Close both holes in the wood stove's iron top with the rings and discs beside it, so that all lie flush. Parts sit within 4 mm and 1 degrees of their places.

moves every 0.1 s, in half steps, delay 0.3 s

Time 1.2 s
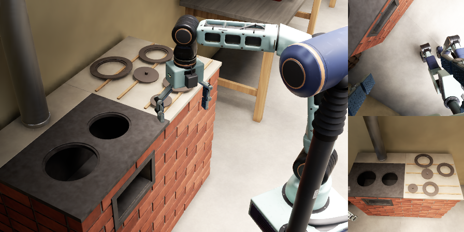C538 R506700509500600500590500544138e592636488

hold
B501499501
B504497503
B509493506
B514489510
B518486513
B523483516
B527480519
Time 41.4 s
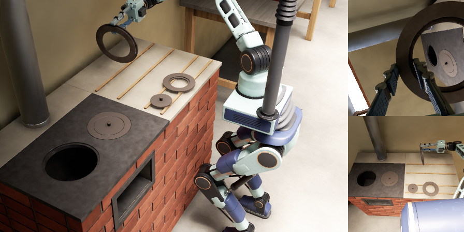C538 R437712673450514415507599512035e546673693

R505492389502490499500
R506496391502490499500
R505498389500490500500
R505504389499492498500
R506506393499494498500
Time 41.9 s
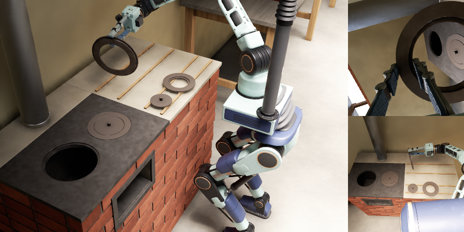C538 R438711643458515410506599514035e545664684

R506508402500496500500
R504508412
R504508435
R503504458
R502502483
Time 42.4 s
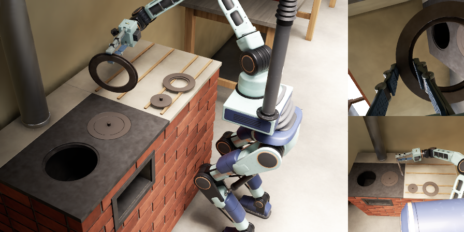C538 R439714614462514408505599513035e542661678

hold
hold
hold
hold
B500503500
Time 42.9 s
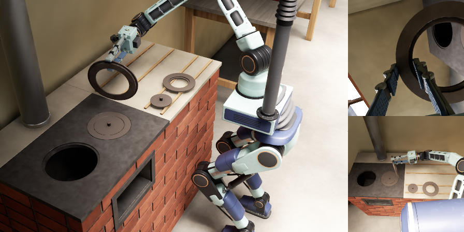C538 R439715608463515408506599514035e541660676

B500507499
B500513499
B500518499
B500523499
B501527498
B501530498
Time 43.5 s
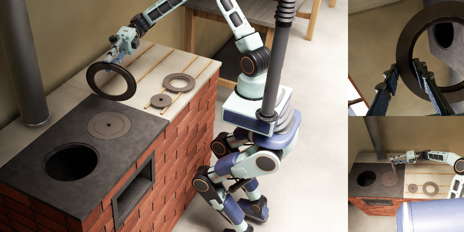C538 R437715605462515409506599514035e539660672

R500496500 B501533498
B500535497
B500537497
B500537497
B501536498
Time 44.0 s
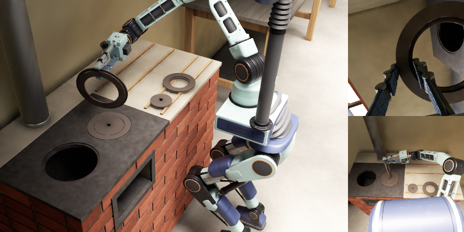C538 R428715591462515409506599514035e531660658

B501534498
B501533498
B500530498
B500526498
B500522498
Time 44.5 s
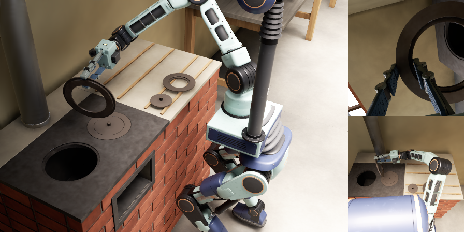C538 R418715576461515409506599514035e522660641

B500517499
B500512499
B500507499
hold
hold
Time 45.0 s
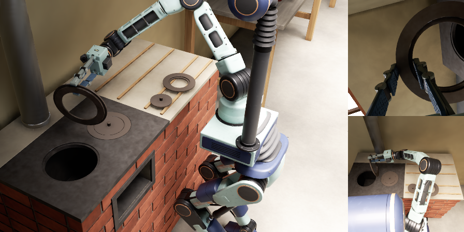C538 R413715567460515409506599514035e517660632

R507514492500504500500
R511532483500508500500
R513546482498512501500
R510550488498512501500
R506546495500506500500
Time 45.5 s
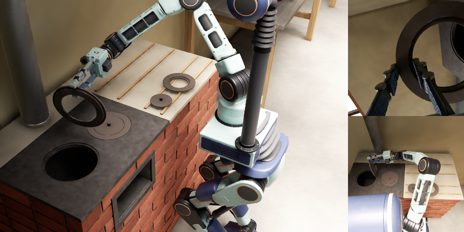C538 R414719565457515411506599513035e517660632

R503534494504500498500
R497520486510498497500
R492512472517500493500
R489508461523500492500
R487506453529500492500
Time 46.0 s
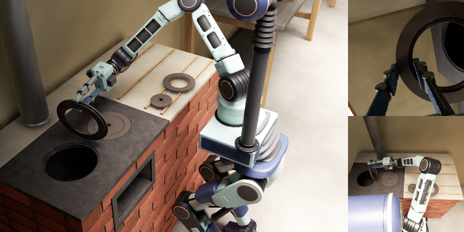C538 R414730562453517414508598516035e515663634

R484508452531500491500
R485512454531500491500
R485516454531500491500
R484520456531500491500
R484524456531500491500
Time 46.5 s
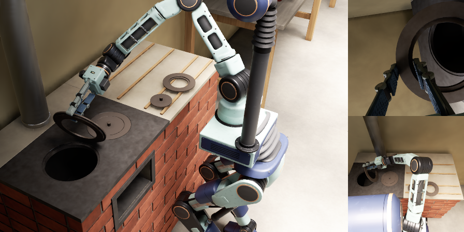C538 R410734549456544422517590541035e513654617

R485528458529502492500
R486530460530502493500
R487534462528500492500
R485536463528500492500
R486540464528498492500
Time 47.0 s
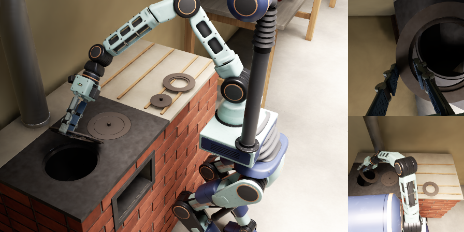C538 R406742537462570440526570566035e508651597

R489540465528498492500
R489540470528500492500
R491540473526500493500
R492538475526498493500
R493530483518498495500
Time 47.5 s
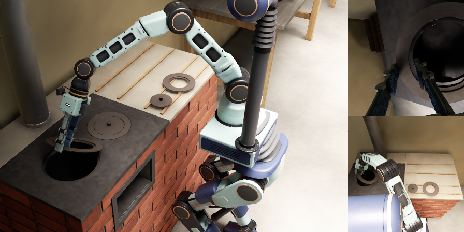C538 R403753528470588464532545583035e501656576

R496518488511500499500
R498506496504500500500
hold
hold
hold
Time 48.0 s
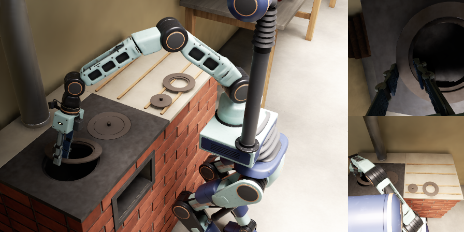C538 R401761524475595480534528590035e497663564

R498504488498498501504
R494510476
R491516469497496504500
R492518471
R495522482
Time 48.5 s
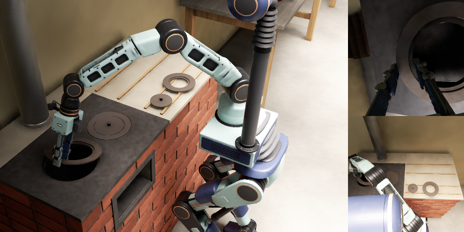C538 R400762522476595480533528590035e496665563

R499530494499498503504
R501532502498500501500
R503530505498500501507
R503524505
R502518504500502500510
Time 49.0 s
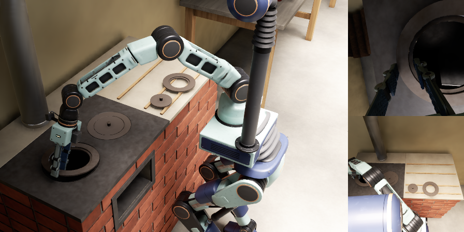C538 R399770518475594479531529591036e493668560

R501510502499502498510
hold
hold
hold
hold
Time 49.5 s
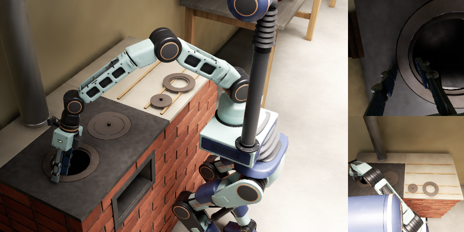C538 R399774518474594478532529590045e492670561

hold
hold
R500502500
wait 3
R505480504
R514458513
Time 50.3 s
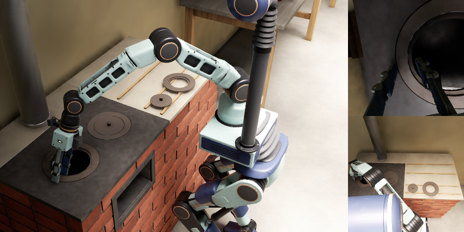C538 R399775518475594478532529590045e492670561

R529440534502500499500
R543438552504502495506
R553446567505504493500
R561458579506504490500
R564468584506504490500
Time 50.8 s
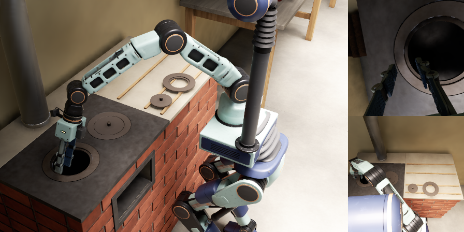C538 R405764525475595480532528590046e498661565

R565476586506504490500
R567482587506504490500
R565486586506504490500
R566488588506504490500
R566490588507504492500
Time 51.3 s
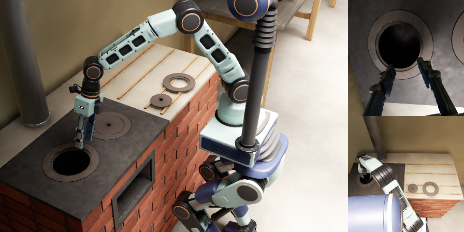C538 R422755547482597485538521590051e512648574

R566494588505504493500
R565496586505504493500
R566498588505504493500
R565498586505502493500
R565500586504502491500
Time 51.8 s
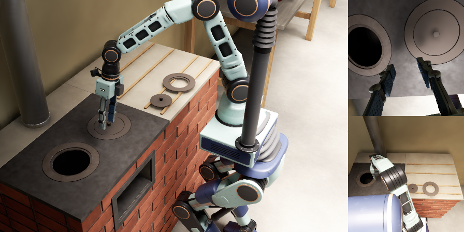C538 R440753571487599490542514589051e526641581

R566502588504502491500
R565504586505502493500
R566504588504504495500
R565504586504504495500
R566506588503502494500
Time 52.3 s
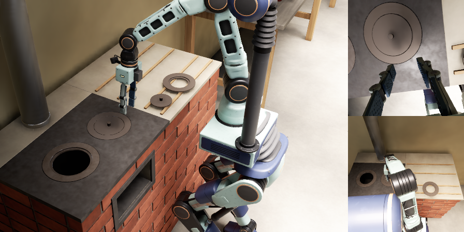C538 R458753595493600494545508589051e537637586

R564508584503502494500
R565510586503502494500
R563510587504502495500
R563512587504502495500
R562512585504502495500
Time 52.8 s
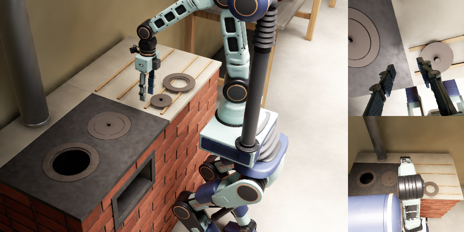C538 R475755618497600497547504588051e544636590

R564514584
R559516580
R557516574
R544514558
R530510541
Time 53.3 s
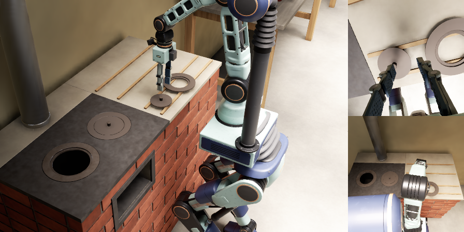C538 R493758641499600499548502587051e545636594

R513504520
hold
R500500500
hold
R500504500
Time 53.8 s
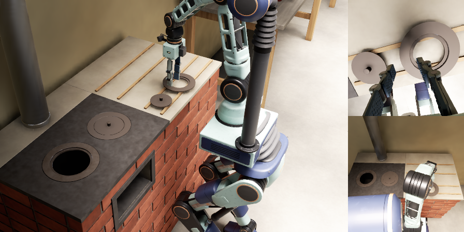C538 R500760651499600499548501587051e543636597

R501522502502500499500
R500540504
R500546504502500499500e462510513
R499542503e463510510
R500532500502500499500e476508510
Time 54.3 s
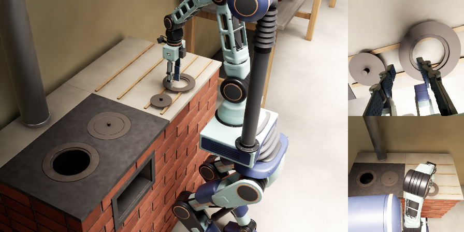C538 R500765651500600500548500587051e540637598

R501522502
R500510500
hold
hold
R500500500500500500460
